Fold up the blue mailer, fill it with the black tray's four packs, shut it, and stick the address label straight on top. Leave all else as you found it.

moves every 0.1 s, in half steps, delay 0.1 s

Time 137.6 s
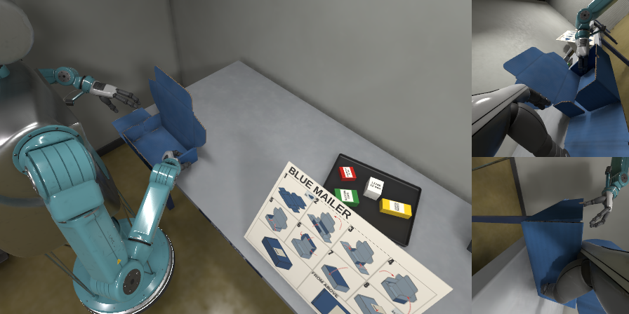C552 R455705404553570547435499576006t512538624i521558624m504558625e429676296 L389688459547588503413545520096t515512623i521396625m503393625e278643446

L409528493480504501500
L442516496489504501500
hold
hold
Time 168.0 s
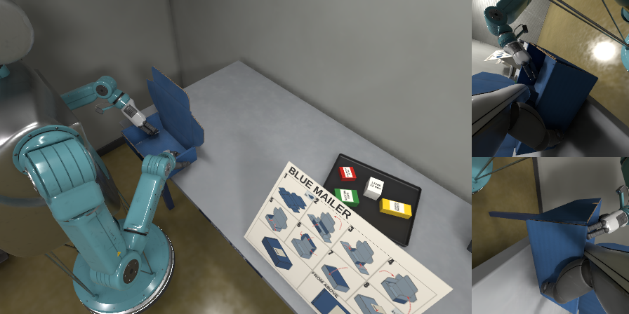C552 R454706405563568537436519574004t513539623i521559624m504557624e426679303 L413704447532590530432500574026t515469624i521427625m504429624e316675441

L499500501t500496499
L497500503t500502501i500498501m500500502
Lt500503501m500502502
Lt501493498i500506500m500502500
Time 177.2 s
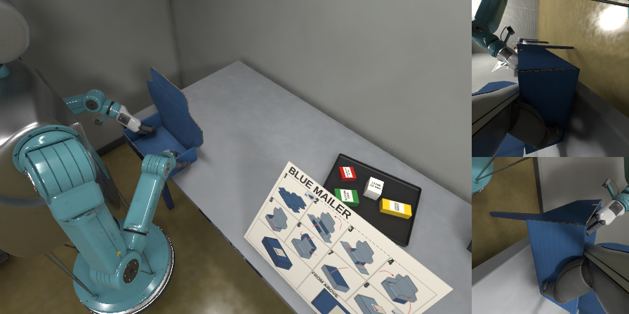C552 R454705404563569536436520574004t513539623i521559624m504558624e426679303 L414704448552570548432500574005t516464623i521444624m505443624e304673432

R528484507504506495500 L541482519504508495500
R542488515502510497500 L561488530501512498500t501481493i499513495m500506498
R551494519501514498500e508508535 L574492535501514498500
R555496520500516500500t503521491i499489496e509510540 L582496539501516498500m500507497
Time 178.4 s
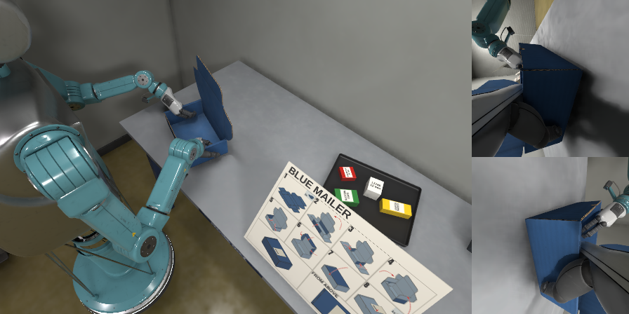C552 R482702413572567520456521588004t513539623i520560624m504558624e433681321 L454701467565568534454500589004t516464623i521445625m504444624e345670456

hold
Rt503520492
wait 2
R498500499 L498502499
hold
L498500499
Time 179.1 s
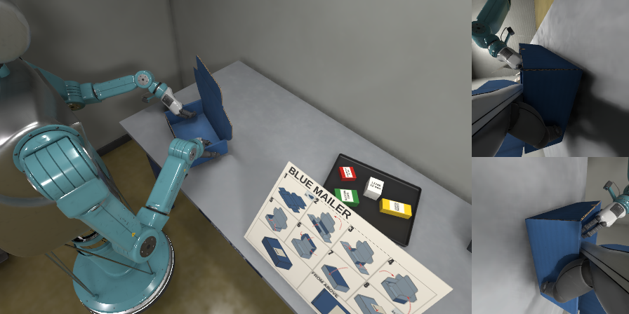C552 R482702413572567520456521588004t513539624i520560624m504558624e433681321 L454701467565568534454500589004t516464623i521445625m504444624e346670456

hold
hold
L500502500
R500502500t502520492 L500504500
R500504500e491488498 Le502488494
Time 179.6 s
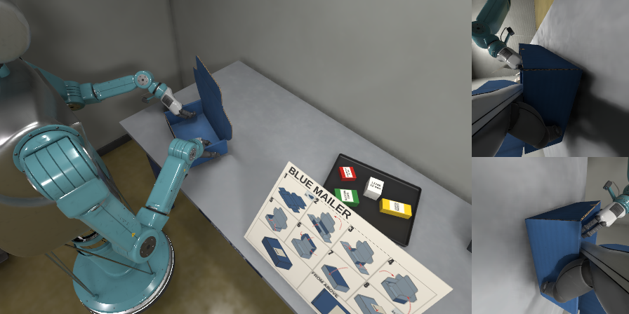C552 R482702413572567520456521588004t513539623i520560624m504558624e433681320 L454701466565568534454500589004t516464623i521445625m504444624e345670456

Re490476497 Le503476490
Re489466494 Le503468487
R497502500500500500500e492464494 Le503466487
Re492464494 Le504466488
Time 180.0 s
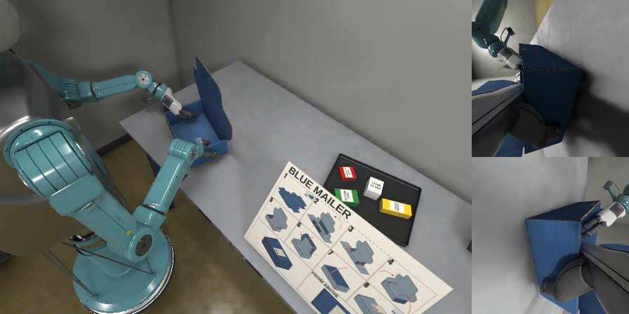C552 R482702413572567520457521588004t513539624i520560624m504558624e432676320 L454701466565568534454500589004t516464623i521445625m504444624e346666454

Re492468497 L498500499e504468488
R500500500e494472498 Le505474491
R500498500e497482498 L500498500
Re498492499
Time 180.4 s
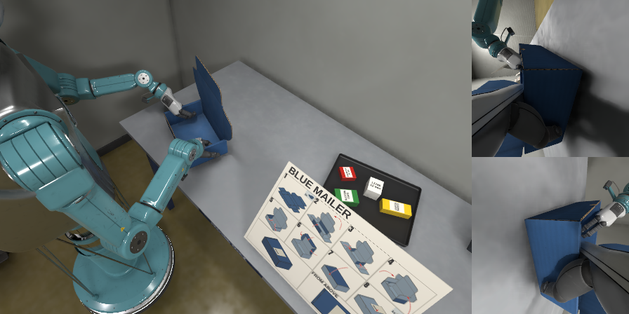C552 R482702413572567520457521588004t513539624i520560624m504558624e430669319 L454701466565568533454500589004t516464623i521445625m504444624e347660451

hold
hold
R500514500 L500514500
R500526500t501515494i500492497m500496498 L500528500t501485495i499510496m500504498
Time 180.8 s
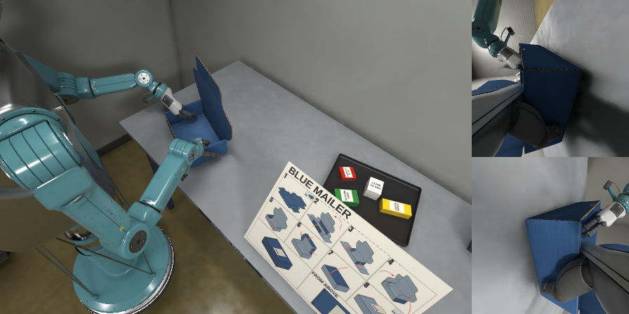C552 R482702413572567520457521588004t513539624i520560624m504558624e430668319 L454701466565568534454500589004t516464623i521445625m504444624e347659451

R500522500t500505498i500497499m500499499 L500524500t500495499i500503499m500502500
R498512499t500499500i500501500m500501500 L498510499t500501500i500499500m500499500
Rt500499500i500502500m500501500 Li500498500m500499500
Rt500499500i500502500m500502500 Lt500501500i500498500m500498500
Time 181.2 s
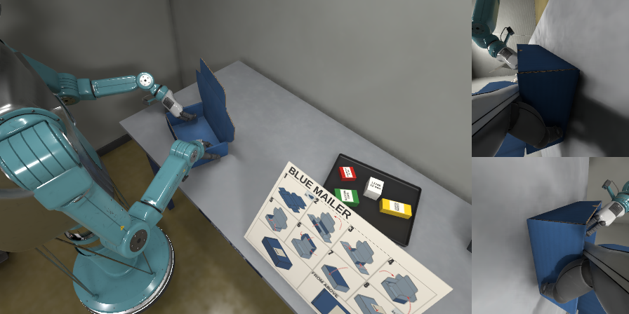C552 R482705413571568519457520588007t513537624i520561624m504559624e431668320 L454704466564569533454500589007t516466624i521444625m504443625e348659451

Rt500499500i500503500m500503500 L498506499501500498500t500501500i500497500m500497500
Rt500493500i500506501m500506501 Lt500505500i500493500m500493500
Rt501484500i500512501m500511501 Lt499513500i500488500m500488500
Rt502482500m500510501 Lt499513500i500488500m500488500
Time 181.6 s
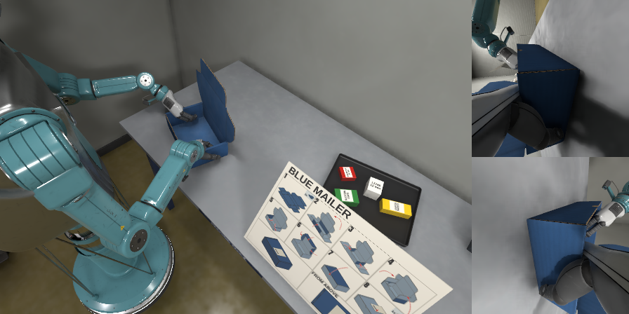C552 R482705413571568519457520588016t513533624i520566625m504563625e431668320 L454704466564569533454500589015t516469624i521439625m504438625e348659451

Rt502485499i501508500 Lt500508500
Rt501496500i501507501 L497506500t500502500
Rt500502500i502507501 Li500498501
Ri502508501
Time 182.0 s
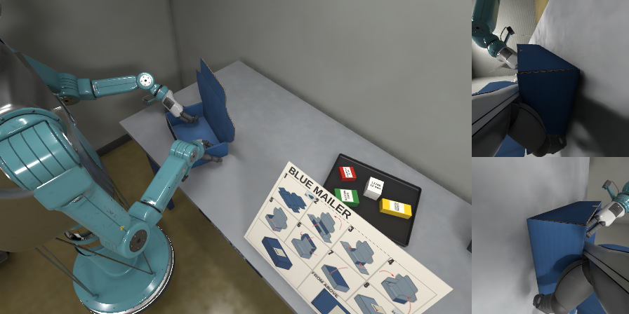C552 R482705413571567519457520588039t515518624i520571625m504572625e430668320 L454704466564569533454500589035t515479624i521429625m504428625e348659450

Ri502508501
Ri502509501 L497504500
R497508498
Ri502510501
L497504500
R497508498i501510501
L497502500
R495502496502500501500i501510501 L496498499500500500500
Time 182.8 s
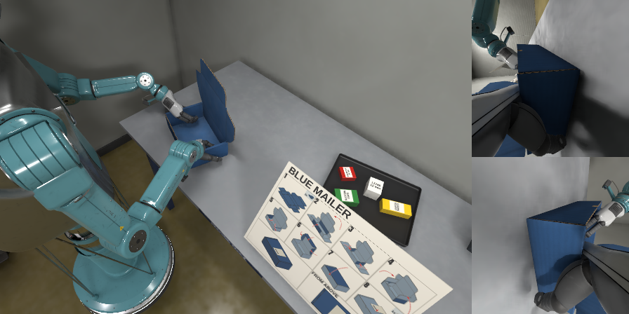C552 R482705413572567520457520588037t515521624i521574625m504572625e430668320 L454704466565569533454500589036t515479624i521427626m504428625e348659450

R482478491507500513500 L485480496498500506500
R467452484516500525500i502507501 L472456493495502513500
R463430479515500532500i500496500 L463432492490504520500
R464426477510502533500t500494501i499498500m500507500 L459422491486502524500
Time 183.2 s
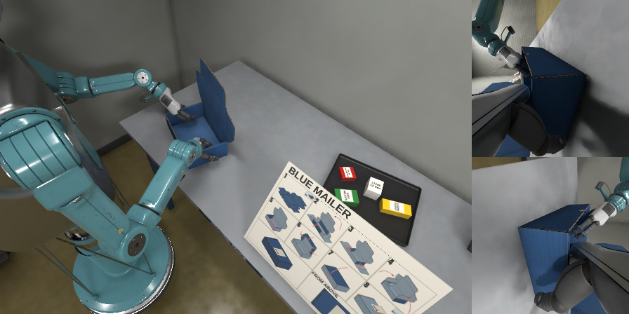C552 R478700412565572523456511589042t515521624i522583626m504572625e430668316 L451700465561572532454500589036t515479624i521427626m504428625e345658453

R473428476500506533500t500489500i499503499m500512500 L457428494485496526500
R479434476491512531500t500484500i499511499m500516500e507500521 L456442498483488522500
R482446478491522528500t500482500i500515500m500517500e495504532 L450462499483478515500
R485458480493530525500t500483500i500515500m500516500e499504524 L443478498483470509500
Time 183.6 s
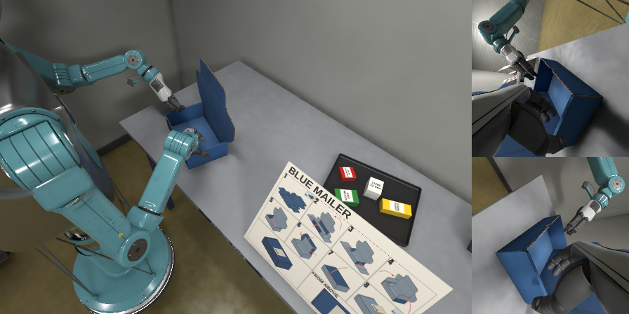C552 R471685407548585522459500591058t515511624i521585625m504583625e432668315 L441686464547585525452501587036t515479624i521427626m504428625e341654459

R486464482493534522500i500509500e509500515 L440488496482468506500
R486464482494534521500e508500519 L441486497483466505500
R486466482494534521500e515498517 L443486498485466503500
R488470483494530521500e515498517 L443488498483466505500
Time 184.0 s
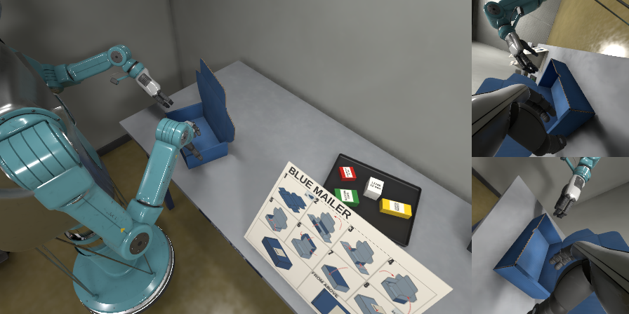C552 R467677402536593508481499598089t515494624i521600625m504598626e432668319 L429682463537590524433508573036t515479624i521427626m504428625e329655458

R493480489495520513500e509496515 L443488498485468506500e446504475
R498492496498508506500e502498507 L441488497485468506500
L441488497483466505500
L441488497483466505500
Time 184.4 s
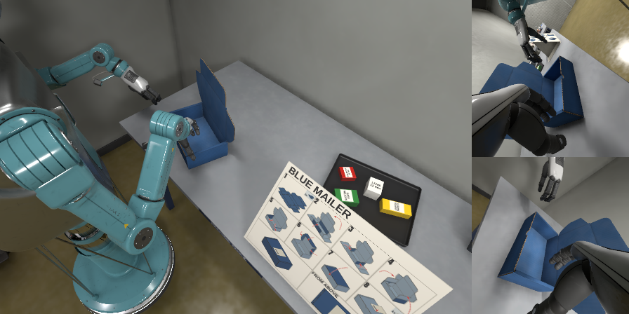C552 R465673399527596501496500600090t515494624i521600625m504599626e434667322 L416679462528594521417513554036t515479624i521427626m504428625e317656453

L443488498485466506500
L443488498485466506500
L440488499485466506500
L444490500485470506500
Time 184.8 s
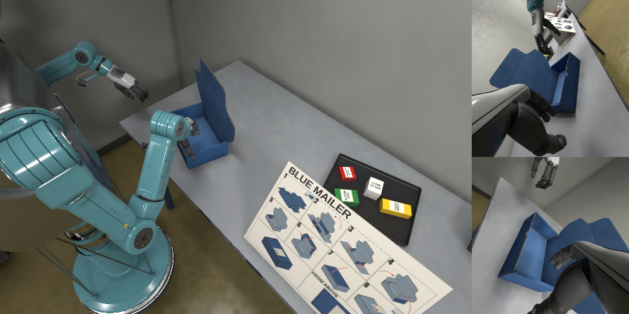C552 R465673399527596501496500600090t515494624i521600625m504599626e434667322 L403677462520597516405515529036t515479624i521427626m504428625e306655448

L466494498490482503500
L488498499496492502500
L500500500
hold
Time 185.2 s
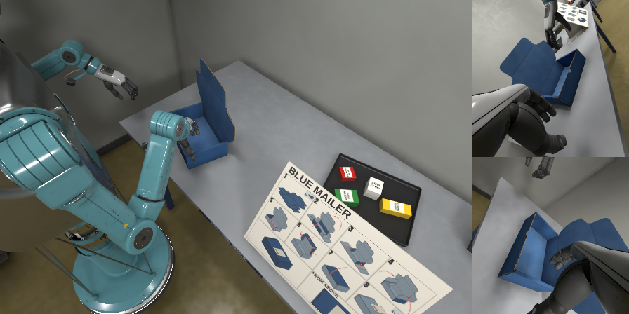C552 R465673399527596501496500600090t515494624i521600625m504599626e434667322 L395675461516598512402514514036t515479624i521427626m504428625e299654444

hold
Re520496488
R499500502e554482466
Re580468453
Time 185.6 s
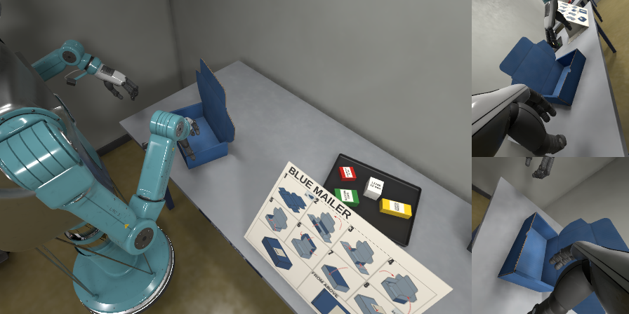C552 R465673399527596501496500600090t515494624i521600625m504599626e436667321 L395675461515598512402513514036t515479624i521427626m504428625e300654444

Re588456452
Re587450457
Re582444463
Re576440471
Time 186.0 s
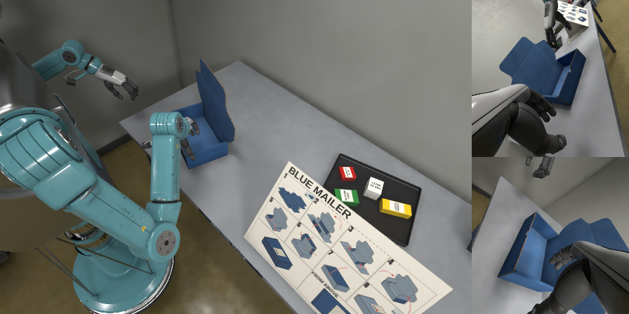C552 R465673400528596500496501600090t515494624i521600625m504599626e453659312 L395675461515598512402513514036t515479624i521427626m504428625e300654444

Re571436477
Re566434483
Re560434488
Re553434494
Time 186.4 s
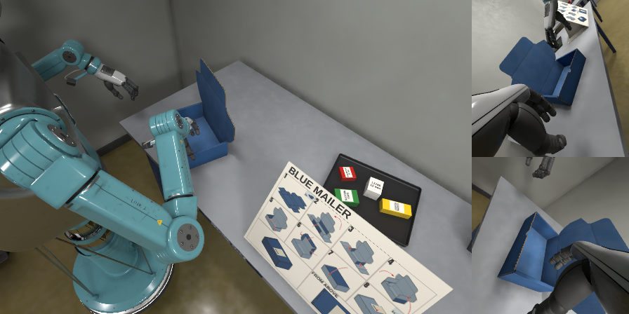C552 R465673400528596500496501600090t515494624i521600625m504599626e469645308 L395675461515598512402513514036t515479624i521427626m504428625e300654444

Re548434500
Re543436503
Re538438504
Re532440507
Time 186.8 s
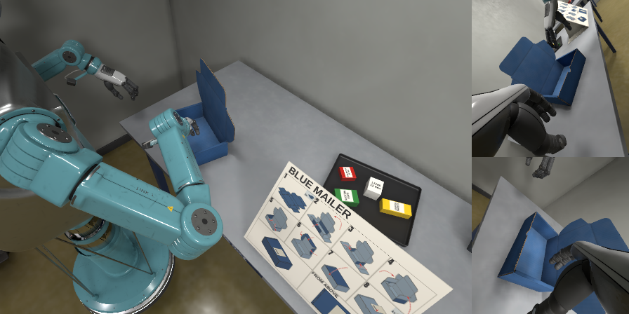C552 R465673400528596501496501600090t515494624i521600625m504599626e479632307 L395675461515598512402513514036t515479624i521427626m504428625e300654444

Re530442511
Re527442514
R500500500e524442519
Re522442517
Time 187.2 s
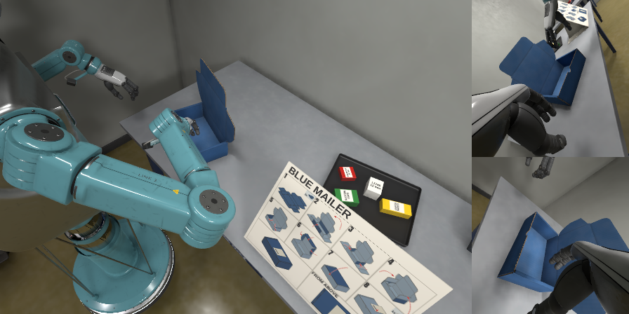C552 R465673400528596501496500600090t515494624i521600625m504599626e485620310 L395675461515598512402513514036t515479624i521427626m504428625e300654444

Re518444519
Re516442522
Re512444527
hold
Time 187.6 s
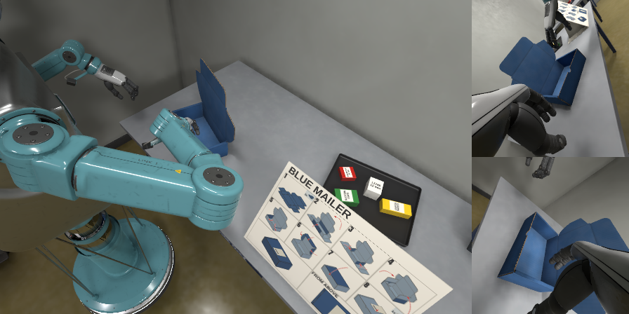C552 R465673399527596501496500600090t515494624i521600625m504599626e489607314 L395675461515598512402513514036t515479624i521427626m504428625e300654444

hold
hold
B500500501
B499497505
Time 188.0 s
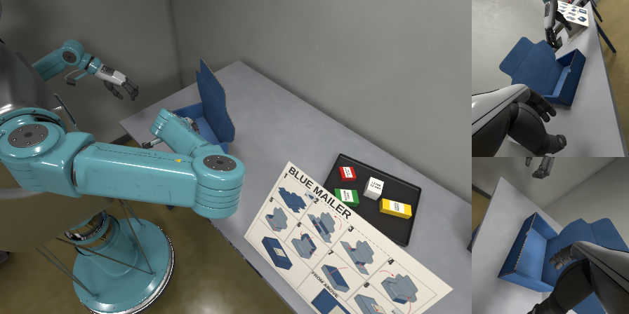C552 R465673399527596501496500600090t515494624i521600625m504599626e490603316 L395675461515598512402513514036t515479624i521427626m504428625e300654444

B498490513
B496480523
B494471534
B493463544
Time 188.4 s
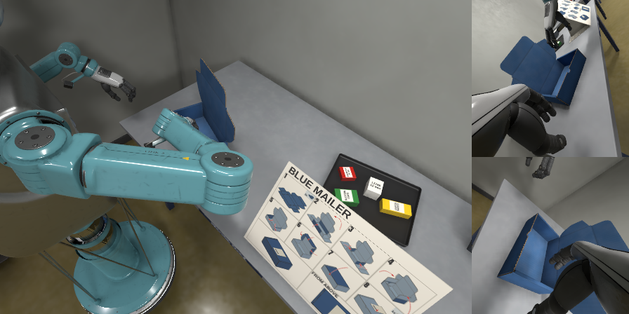C552 R466673400527596502491501600090t515494624i521600625m504599626e494603317 L393675458515598512401514509036t515479624i521427626m504428625e299654438

B492456552
B492450560
B491445566
B491441571
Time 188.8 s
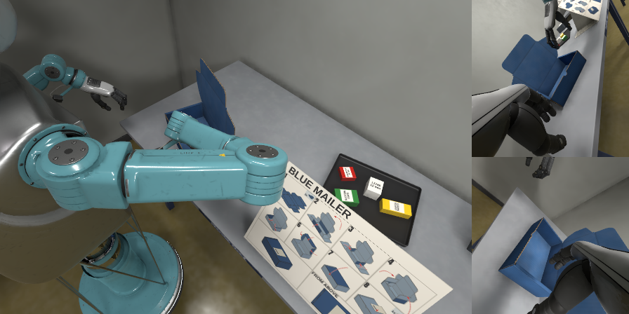C552 R469673399527596507474501597090t515494624i521600625m504599626e510603322 L388675444512598515401514492036t515479624i521427626m504428625e298654410

B491438575
B490435577
B490435578
B491436577
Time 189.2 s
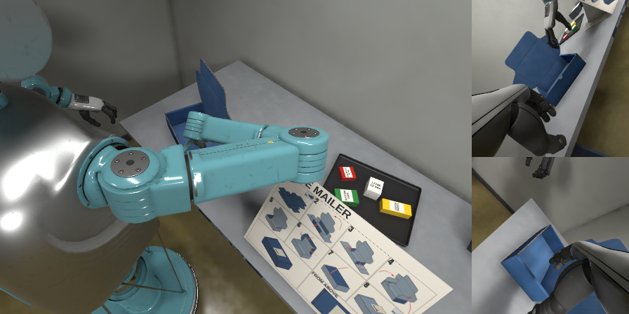C552 R474673399524596512452501588090t515494624i521600625m504599626e531603333 L384675424509598517406514469036t515479624i521427626m504428625e304654371

B491438575
B491441571
B491446565
R500500500 B492452558
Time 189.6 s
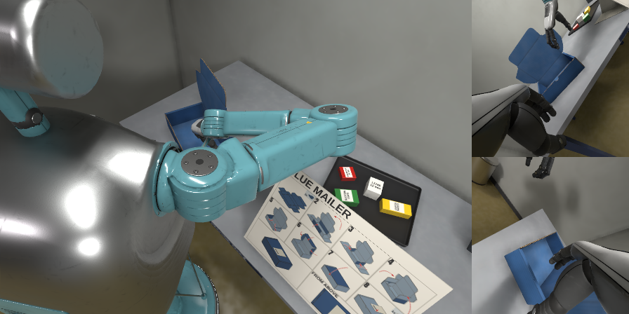C552 R479673401521596518434501575090t515494624i521600625m504599626e549603350 L385675405504598519415514449036t515479624i521427626m504428625e320654335

B493458551
B494465542
B495473533
B496482523
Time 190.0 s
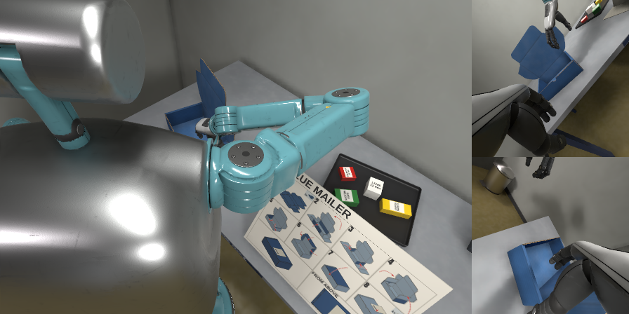C552 R481673402518596521423500564090t515494624i521600625m504599626e559603363 L389675393501598519424513437036t515479624i521427626m504428625e335654312

B497491512
hold
hold
hold
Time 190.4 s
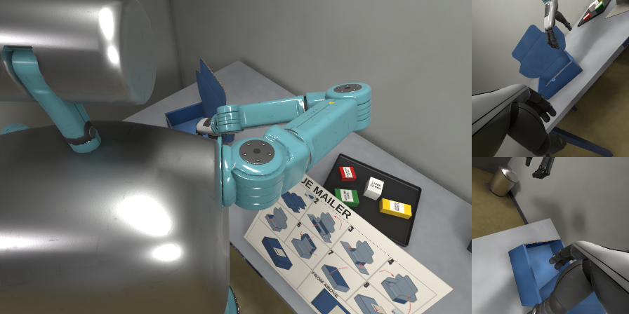C552 R481673402517596521421500562090t515494624i521600625m504599626e561604367 L389675390501598519426513434036t515479624i521427626m504428625e340654306

hold
hold
R508472498496516498500t500496500i500504500m501505500
R516446497492530494500
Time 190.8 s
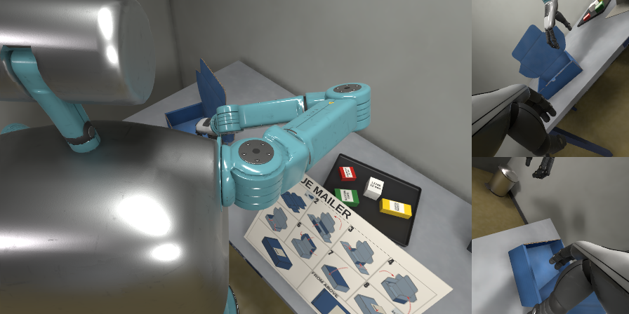C552 R482673402518596521422501563090t515494624i521600625m504599626e561604367 L389675390501598519426513435036t515479624i521427626m504428625e340654306

R520440497492538492500
R520446497490538492500
R520448497490538494500
R520450497490538494500
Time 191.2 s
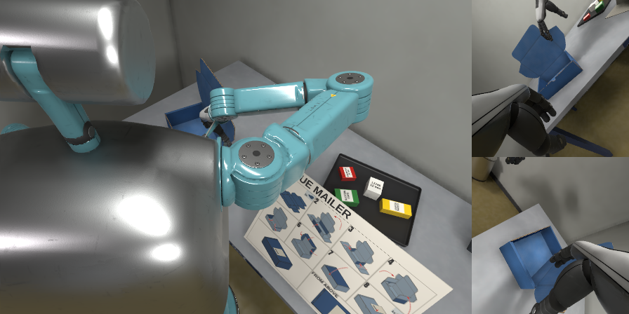C552 R486660401526596508442509581096t515490624i521603625m505604626e560598369 L389675390501598519426513435036t515479624i521427626m504428625e340654306

R524454497492538492500e483462515
R526458497492540492500e485466513
R532464499494540492500
R538470500494538494500
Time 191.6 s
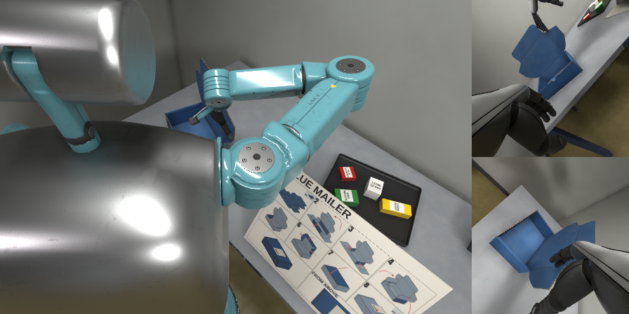C552 R491651400530595494468516593096t515490624i521603625m505604626e558591371 L389675390501598519426513435036t515479624i521427626m504428625e340654306

R544480500496538494500
R552490500496540494500
R558500499498540494500
R564506501500540494500
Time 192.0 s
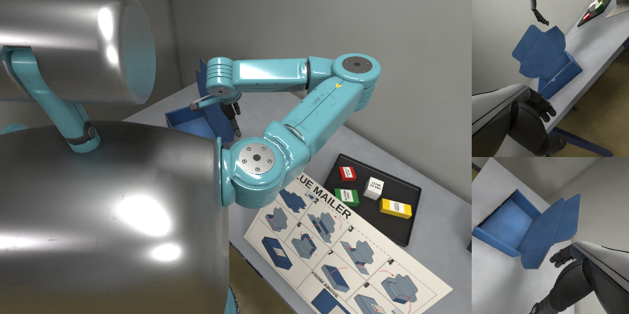C552 R502647399530594482496520598096t515490624i521603625m505604626e559589369 L389675390501598519426513435036t515479624i521427626m504428625e340654306

R570514501502538494500
R576522503504538492500e529506469
R582530502506540492500
R586536504506540494500
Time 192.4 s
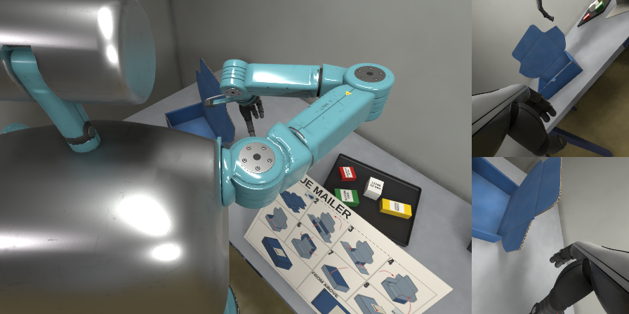C552 R517651399528593475525518595096t515490624i521603625m505604626e565591364 L389675390501598519426514435036t515479624i521427626m504428625e340654306

R592546504506538494500
R596550504508538494500
R598552502508538492500
R598552500508538492500
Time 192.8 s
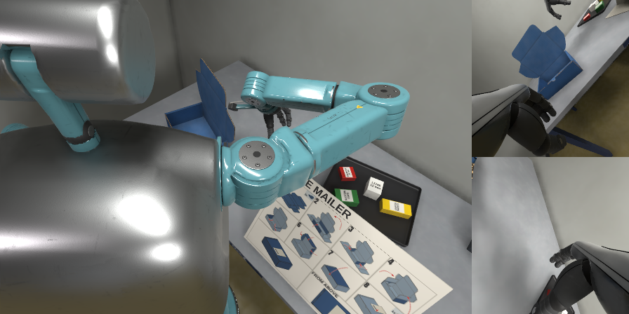C552 R536660400525593472552512584096t515490624i521603625m505604626e571595355 L389675390501598519426513435036t515479624i521427626m504428625e340654306

R596550496508538494500
R594548494508538494500e515506471
R590544490508538494500
R587538486508538494500
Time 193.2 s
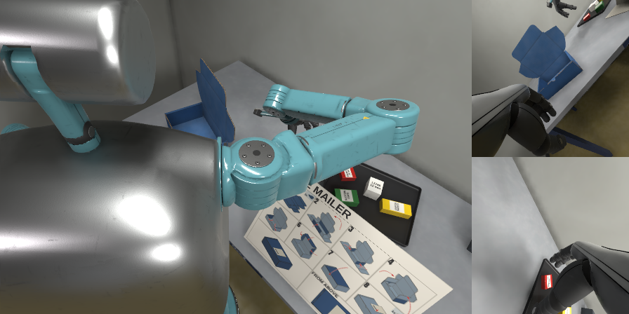C552 R557671399521593470574505567096t515490624i521603625m505604626e575598347 L389675390501598519426513435036t515479624i521427626m504428625e340654306

R583534478506538496500
R581528472504538496500
R574520465504540496500
R566514457504540498500
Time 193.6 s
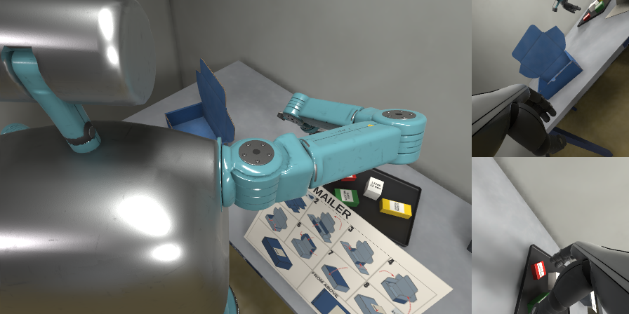C552 R574678394515594468590501543096t515490624i521603625m505604626e577600342 L389675390501598519426513435036t515479624i521427626m504428625e340654306

R560506445502540500500
R555498437500540500500
R551500432500540500500
R547508432500538500500
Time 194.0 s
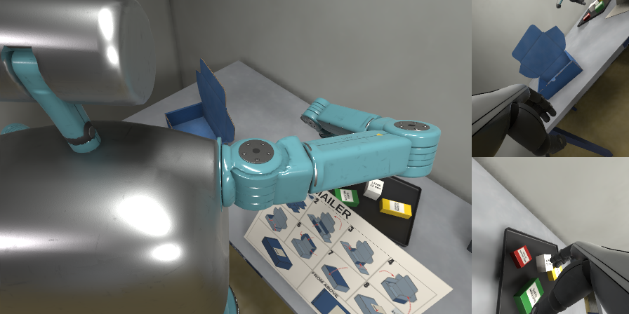C552 R586679382505594466599500515096t515490624i521603625m505604626e580600334 L389675390501598519426513435036t515479624i521427626m504428625e340654306

R541536438500534500500
R534556448500528500500
R519544469500516500500
hold
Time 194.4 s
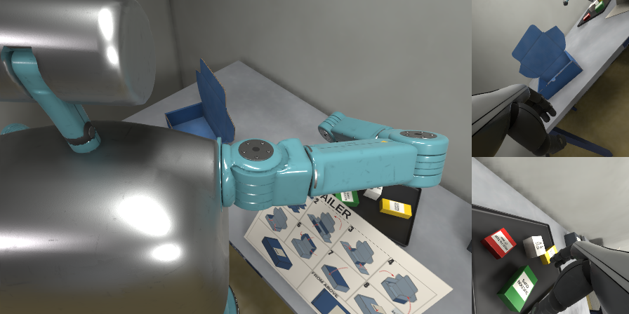C552 R594687370497594466600500492096t515490624i521603625m505604626e581600328 L389675390501598519426513435036t515479624i521427626m504428625e340654306

R500502500
hold
hold
hold
R502542498
